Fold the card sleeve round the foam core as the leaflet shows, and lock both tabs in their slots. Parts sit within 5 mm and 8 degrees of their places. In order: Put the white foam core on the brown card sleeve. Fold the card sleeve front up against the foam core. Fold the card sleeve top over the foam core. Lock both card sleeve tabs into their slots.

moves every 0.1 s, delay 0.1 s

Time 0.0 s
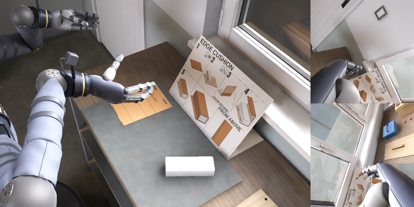C548 R485653415560511580573536441096t515488623i521606624m504606625r487607622l472604602e444638315 L442666494597512478484460410096t515512623i521394624m504394625r487393622l472396602e369713525

hold
R500497500 L500497500
R500490500e500491500 L500491500e500491500
R500482500e500482500 L500482500e500482500
R499476500e499477500 L499476500e501477500
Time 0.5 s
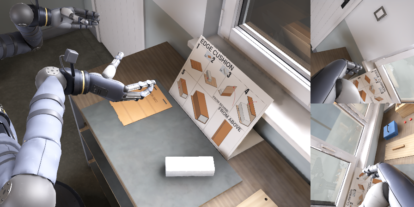C548 R486650415560510580573536441096t515488623i521606624m504606625r487607622l472604602e444637314 L442663494597512478484460410096t515512623i521394624m504394625r487393622l472396602e369711525

R499475500e499478500 L499475500e503476500
R500478500e500479500 L500478500e501479500
R500480500e500479500 L500479500e500479500
R500482500e501480500 L500482500e498481500
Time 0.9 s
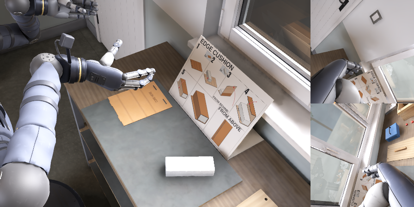C548 R485640415560510580572536441096t515488623i521606624m504606625r487607622l472604602e443627315 L442653494597512478484460410096t515512623i521394624m504394625r487393622l472396602e370701525

R500488500e502484500 L500489500e496487500
hold
L500500500
hold
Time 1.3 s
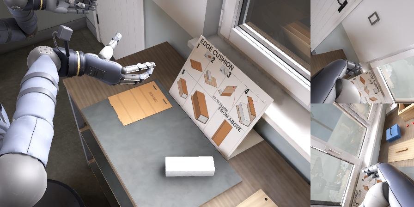C548 R485636415560511580573536441096t515488623i521606624m504606625r487607622l472604602e444621315 L442649494597512478484460410096t515512623i521394624m504394625r487393622l472396602e368695525

hold
hold
B501500496
B504500483
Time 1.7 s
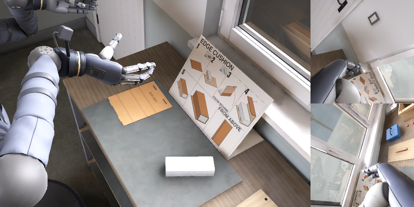C548 R485636415560510580572536441096t515488623i521606624m504606625r487607622l472604602e444621315 L442649494597512478484460410096t515512623i521394624m504394625r487393622l472396602e369695525

B509500464
R502500498 L503500499 B513499450
B514499445
L502500498 B513499450
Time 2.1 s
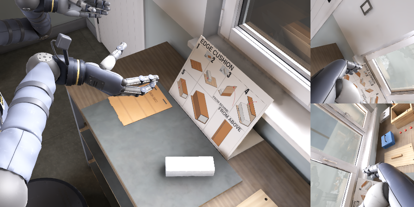C548 R489635401569510572565535433096t515488623i521606624m504606625r487607622l472604602e438621308 L456649485594512467474460412096t515512623i521394624m504394625r487393622l472396602e383695524

B509500463
B504500482
R497499502 L496499502
R498499503
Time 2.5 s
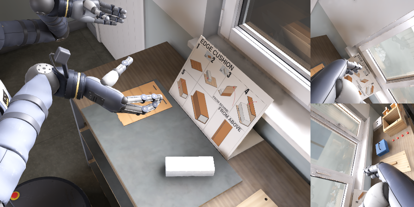C548 R491635389575510566559536427096t515488623i521606624m504606625r487607622l472604602e429622300 L466649476590512458466460415096t515512623i521394624m504394625r487393622l472396602e400695522

hold
hold
L501500500
hold
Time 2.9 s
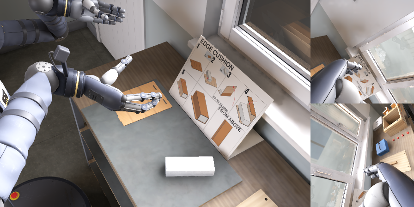C548 R491635390575511566559536427096t515488623i521606624m504606625r487607622l472604602e430621301 L465649477590512459466460415096t515512623i521394624m504394625r487393622l472396602e400695522

hold
R499500500
hold
Rt500502501i500498501m500498500r500498500l500498501 Lt500498501i500502501m500502500r500503500l500502501
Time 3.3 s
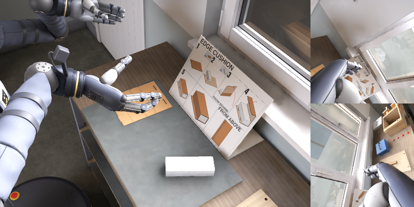C548 R491635390575510566559536427096t515488623i521606624m504606625r487607622l472604602e430621301 L465649477590512459466460415096t515512623i521394624m504394625r487393622l472396602e399695522

R501502500504500502500t500505501i500495501m500495500r500495500l500497502 L501503501501501501500t500490501i500510501m500511500r500511500l500508504
R503505501509499504500t500504501m500495500r500495500 L502506502502502502500t500489501i500511501m500512500r500512500l500508504
R506512502518498509500t500507501i500494500m500495500r500495500 L505513504504504503500t500487500i500512500m500512500r500512500
R510519502527497513500i500495500m500495500r500495500l500497502 L509520506507506505500t500488500i500511500m500512500r500512500l501506503
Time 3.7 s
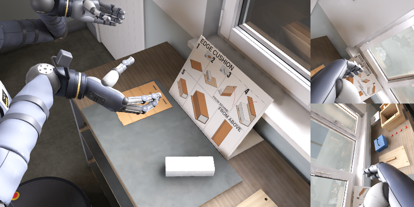C548 R492637391574507567558545432094t515492624i521600625m504602625r488602622l472602604e430623300 L466651477589515457465462415082t515502624i521405626m504405625r488405622l472403606e398696523

R513524503536496517500i500499500m500499500l500496502 L512526508509507507500t500487500i500511500m500512500r500512500l501513503
R514527504543496519500t500510501i500495501m500497500 L513529508510509508500t500486500i500511500m500512500r500512500l500518502
R513528505546496520500t500501500i500498500m500499500 L514531508510510508500t500488500i500511500m500512500r500512500l500514501e480504512
R513528505547496520500t500506501i500495501m500497500 L514531509510509508500t500490500i500512500m500512500r500512500l500511500e482502511
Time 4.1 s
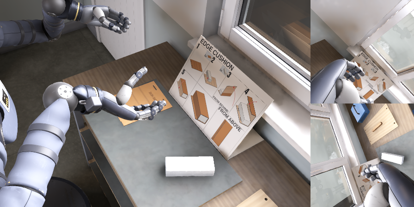C548 R497647392571487570542587474080t515501625i521595626m504598625r488597622l472598606e434641294 L471663480581530449458469415051t515485624i521419626m504420625r488420622l472420609e391699526

R513528505548496520500t500495499i500502499m500499500 L513531510510509508500t500491500i500511500m500510500r500507500l500505500
R513527505548496519500t500496499 L513531509511509508500t500498500i500506500m500505500r500505500l500504500
R512525505545497518500 L512529508510509508500t500497500i500503500m500503500r500503500l500503500
R511522504541497516500 L511527507509508507500t500499500i500502500
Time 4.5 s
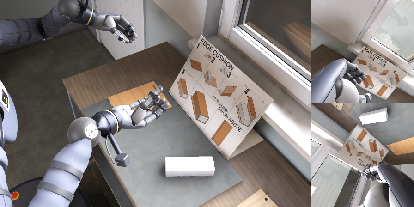C548 R503658394575463555513589543083t515498625i521595625m504596625r488597622l472598606e431665289 L476677484568548445450477417031t515477624i521431626m504431625r488430622l472427609e384700530

R511522503541497515500 L511527507509507507500t500493498i500505499m500503499
R512523504543496516500 L511528507509508507500t500499500i500501500m500501500
R512524505546495517500 L513529507509509507500t500499500i500499500
R513526505548496517500 L513531507510509508500
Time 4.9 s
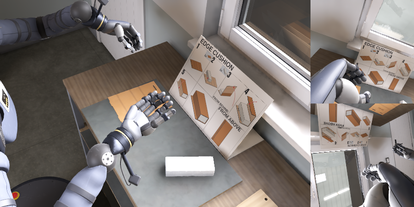C548 R509667395584455531492546588084t515497624i521596625m504596625r488597622l472598606e428688292 L481690487555562445442482421025t515474624i521434625m504433625r488431622l472429609e383700531

R513527504548496517500 L513531507511509508500e505494501
R513527503548496516500 L513532508511509508500
R514528502549497516500 L512532508510509508500
R514529502548498516500 L512532506510509508500
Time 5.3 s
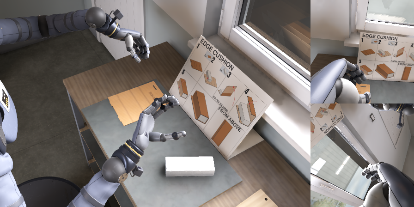C548 R515679395594466506483471594084t515497624i521596625m504596625r488597622l472598606e419725315 L486705491539577449433486427027t515474624i521432625m504432625r488431622l472429609e384698531

R514530501547499515500 L513533506511509508500
R513532502547500514500 L512533505511509508500
R512534504546500514500 L512533505510509508500
R510536506545501513500e494509543 L512533505510509508500
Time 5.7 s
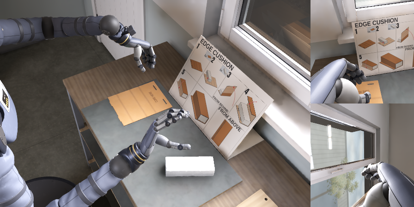C548 R522694396599491492496414550084t515497624i521596625m504596625r488597622l472598606e411740342 L491720493521588458425487435027t515474624i521432625m504432625r488431622l472429609e389698528

R508538509544503513500e504503528 L511534505511509508500
R507540510543504513500e510501523 L510533504511509508500
R506540510542506513500e513499522 L510533504511509508500
R505539511540507513500e516497521 L510534504511509508500
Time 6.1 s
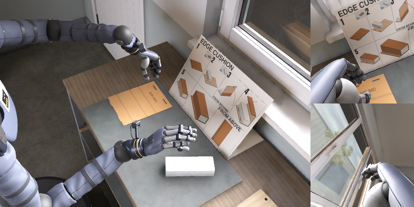C548 R525712399598517491516402485084t515497624i521596625m504596625r488597622l472598606e411743357 L495735496504595471418486445027t515474624i521432625m504433625r488431622l472429609e396698524

R504538512538508513500e518496520 L509535503510509507500
R504537511535509513500e521494519 L507532502508507506500
R504535510533511514500e522492519 L504528502505504504500
R503534510531512514500e522491519 L502523501503502501500
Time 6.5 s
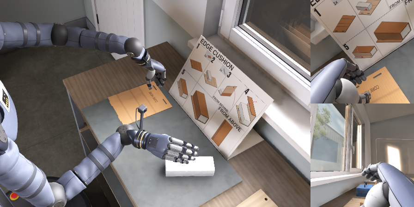C548 R527730405591540496527431433084t515497624i521596625m504596625r488597622l472598606e419741366 L498750498491598484413484453027t515474624i521432625m504433625r488431622l472429609e402698517

R502533509527512514500e520491518 L501519501
R502530507523512513500e519491516 L501512501
R502526504519511512500e516491515 L500507500
R502521502514510510500e510493515
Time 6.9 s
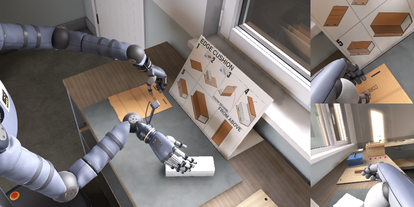C548 R527745408581559499523468408084t515497624i521596625m504596625r488597622l472598606e427737373 L499757498490598485413484454027t515474624i521432625m504433625r488431622l472429609e403700515

R501515501509507508500
R500510501506505505500
R500505500503503503500
R500502500
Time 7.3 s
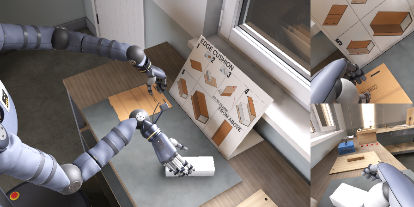C548 R528751409575567500515482403084t515497624i521596625m504596625r488597622l472598606e430735379 L499758498490598485413485454027t515474624i521432625m504433625r488431622l472429609e403701514

hold
hold
R501506501t500502500i500496500m500498500r500499500l500501500 L506500504
R501513502t500510500i500488500m500490500r500490500l501494503 L513502508
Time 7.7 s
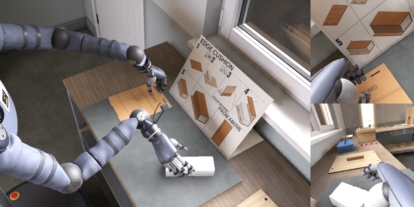C548 R528752409574567499515482403084t515497624i521596625m504596625r488597622l472598606e430735380 L499758499490598485413485454027t515474624i521432625m504433625r488431622l472429609e403701514

R500518502t500512500i500486500m500488500r500488500l501491503 L521510510
R500520501t500512500i500493500m500488500r500488500l501489503 L522518512
R500518500t500504500i500496500m500495500r500495500l500492501 L513519507500501500500
R500513500501499500500t500504500m500497500r500496500 L501516501
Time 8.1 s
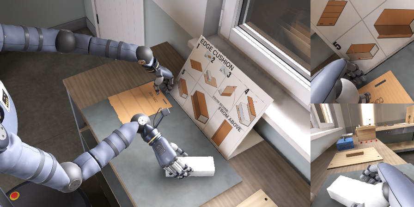C548 R528760410574567499515482403058t515510624i521583625m504583625r488584622l473587609e429735380 L507763503490598485413484454027t515474624i521432625m504433625r488431622l472429609e410699507

R499507500t500505500i500496500m500499500r500494500l500494500 L494510498
Rt500513499i499491500m500497499 L492503497
Rt500519498i499487499m500495499 L488502494m500499500
Rt500516498i499488499m500496499 L483502491
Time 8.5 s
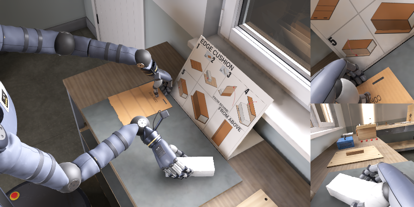C548 R528762410575567500516483403055t516512624i522583625m504582625r488579622l473580609e429735380 L505766502490598485412485455027t515474624i521432625m504432625r488431622l472429609e409701507

Rt500511499i499491500m500497500r500497500 L477502489e482507518
Rt500505500i499494500m500499500r500498500 L474502487e480506518
Rt500501500i499495500m500501500 L473502486
Rt500499500i499497500 L473502486
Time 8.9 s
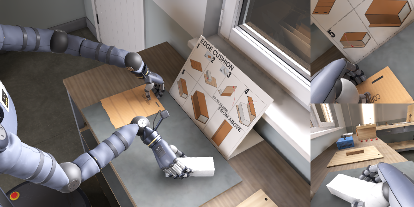C548 R528762410574567500516482403052t515514624i522581625m504581625r488578622l473580609e429735380 L495766497491599486412485454027t515474624i521432625m504431625r488431622l472429609e401704514

Rt500499500i499498500 L473502486
Rt500498500i499499500m500501500 L473502486m500501501
R500500500500500500500t500502500i499496500m500498500l500498500 L473502486
Rt500501500l500496500 L473502487
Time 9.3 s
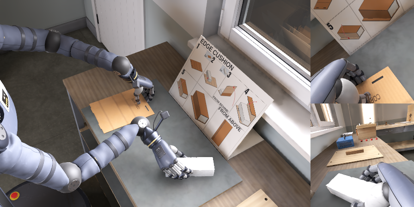C548 R528762409574567500516483403054t515512624i521581625m504582625r488577622l473580609e429735380 L484766491491599486412485454027t515474624i521432625m504431625r488431622l472429609e393707519

Ri500497500 L473502487
L475502488m499501500e487503508
L481502490e491501506
Rt499500500 L487502494
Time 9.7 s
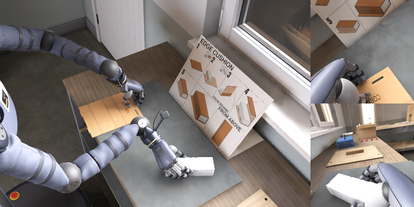C548 R528762409574567500516483403053t516512624i521580625m504580625r488577622l473576609e429735380 L474766486491599486412485454027t515474624i521432625m504432626r488431622l472429609e386709522

Ri500498500 L493502497m500501500
hold
hold
Lm501501500
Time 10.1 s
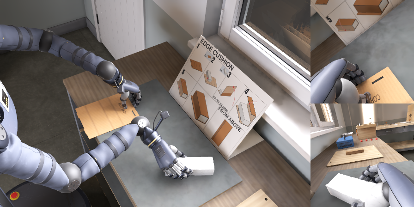C548 R528762410574567500516483403053t515512625i521580625m504580625r488577622l473576609e429735380 L471766485491598486412485454027t515474624i521432625m503432625r488431622l472429609e385710523

L498501499
R499495501500497500500e501501492 L496495498500500499500
R497489503500493500500e501503483 L492488495502500496500
R490482509500486500500t501501500e500505472 L480482489504499491500
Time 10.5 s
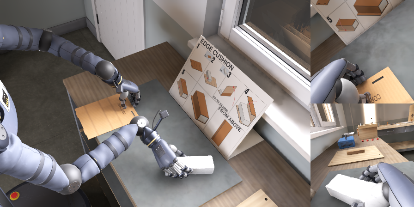C548 R527761410574567503519483403054t515511625i521580626m504580625r488577622l473576609e429735379 L470764484492599486412486454027t515474624i521432625m504433625r488431622l472429609e384710523

R482479518500479500500e495506467 L465481481506500488500m500499500
R474480527500474500500e489507468 L456485476508500486500
R468483533500471500500e487506470 L453489474508500485500
R467487536500470500500e489504471 L451493474507500485500
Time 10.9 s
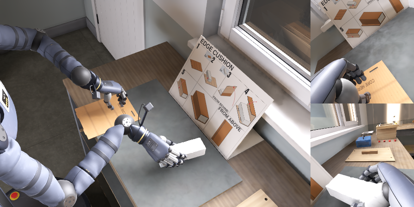C548 R518753420569567526550483415054t515511625i521580626m504580625r488577622l473576609e427738366 L456757476511599496412508454027t515474624i521432625m504432625r488431622l472429609e375712526

R468490536500469500500e494501472 L451495474507500485500
R467492537500469500500e498499474 L451498473508500485500
R467493537501469500500e502496477 L452500473508500485500
R468496537501469500500e507494480 L456502476507500486500
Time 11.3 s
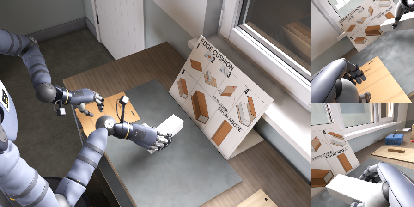C548 R503748437550568554582482446054t515511625i521580626m504580625r488577622l473576609e424739355 L436755465533594507416533456027t515474624i521432625m504432625r488431622l472429609e363719524

R469497538500469500500e512492483 L463504480506500488500
R469498539500470500500e517490487 L475507486504500492500
R469500539501470500500e521488491 L486507492502500496500
R470501539501469500500 L494505496501500498500
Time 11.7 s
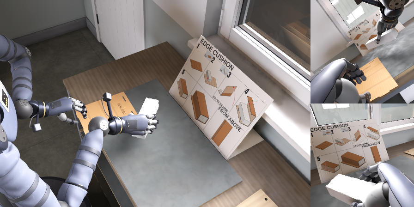C548 R487747455521567571598482488054t515511625i521580626m504580625r488577622l473576609e429735348 L422757458547587515423549459027t515474624i521432625m504432625r488431622l472429609e355726518

R470503540500469500500
R471505539500470500500
R473508538500471501500
R478510531500475501500e535476514
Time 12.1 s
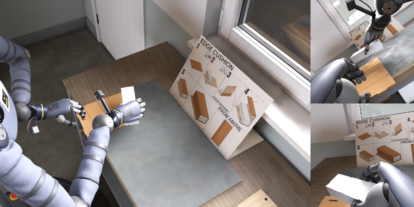C548 R471749472487567573593482533054t515511625i521580626m504580625r488577622l473576609e440729349 L422757457548586515423550460027t515474624i521432625m504432625r488431622l472429609e354727517

R484511524500480500500e530477514
R492511514500487500500e521483511
R498509507500492500500
R501505502
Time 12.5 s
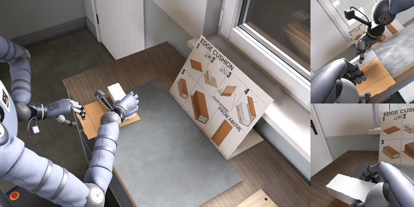C548 R464754481468567567581483556054t515511625i521580626m504580625r488577622l473576609e452721354 L422757457548586515423550460027t515474624i521432625m504432625r488431622l472429609e354727517

hold
hold
hold
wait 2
R501500500
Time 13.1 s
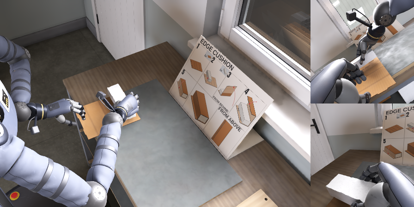C548 R464755481467567566580483558054t515511625i521580626m504580625r488577622l473576609e453719355 L422757457548586515423550460027t515474624i521432625m504432625r488431622l472429609e354727517

hold
hold
R500506500
R500512500500501500500t500501500
R499514500500502500500
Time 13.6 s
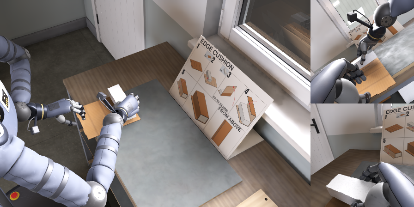C548 R464757481467567566580483557054t515511625i521580626m504580625r488577622l473576609e453720355 L422757457548586515423550460027t515474624i521432625m504432625r488431622l472429609e354727517

R499513500
R500510500
R501506500
hold
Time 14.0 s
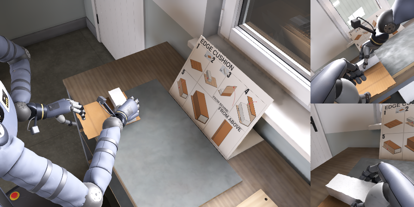C548 R464761481468567567581482556054t516511625i521580626m504580625r488577622l473576609e450723356 L422757457548586515423550460027t515474624i521432625m504432625r488431622l472429609e354727517

hold
R500501500
hold
Ri500499500
Rt500501500
Rt500499500i500501500m500501500r500501500l500501500
Rt500497500i500502500m500503500r500503500l500503500
Rt500496500i500504500m500504500r500504500l500504500
Rt500495500i500505500m500505500r500505500l500505500
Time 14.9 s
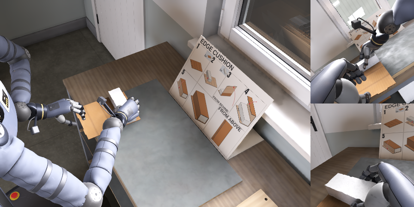C548 R464762481468567567581483556056t516510625i521581626m504581625r488578622l473577609e450723356 L422757457548586515423550460027t515474624i521432625m504432625r488431622l472429609e354727517

Rt500489500i500513500m500512500r500516500l500513499
Rt499483499i500519499m500519500r500523500l500518496
Ri500515499l500515495
Rm500509500l500510496
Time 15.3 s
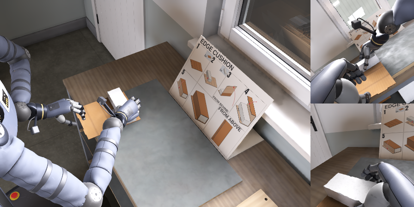C548 R464762481468567567581483556082t516497625i521595626m504594625r488595622l473592608e450723356 L422757457548586515423550460027t515474624i521432625m504432625r488431622l472429609e354727517

Ri500502500l499506497
hold
hold
hold
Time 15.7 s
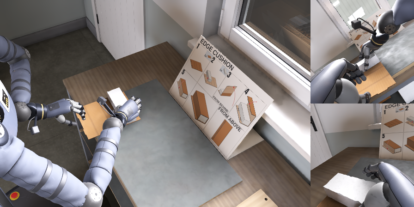C548 R464762481468567567581483556096t515490624i521603625m504603625r488604622l472602603e450723356 L422757457548586515423550460027t515474624i521432625m504432625r488431622l472429609e354727517

Rl500499501
hold
Rl501500500
R501500497502501500500l500501500 L500501501
R503500492504501499500 L501503501
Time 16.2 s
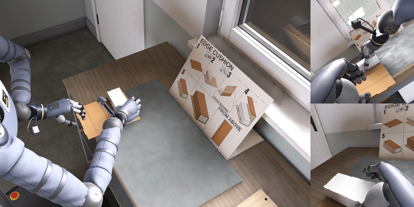C548 R464762481468567567581482556096t515490624i521603625m504603625r488604622l472602604e450723356 L422757457548586515423550460027t515474624i521432625m504432625r488431622l472429609e354727517

R505501487506501498500 L503507502
R506501485507501497500 L504511503
R505501487507500498500 L503513503
R503500491505500499500 L502514502
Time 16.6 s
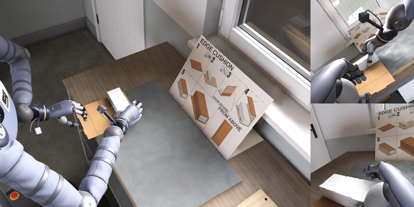C548 R467762476471562573581475553096t515490624i521603625m504603625r488604622l472603603e446726351 L423761458548586515423550460027t515474624i521432625m504432625r488431622l472429609e353727517

R502502496502501499500 L502512502
R500503499 L501509501
R500504500 L500506500500501500500
R500504500 L500504500
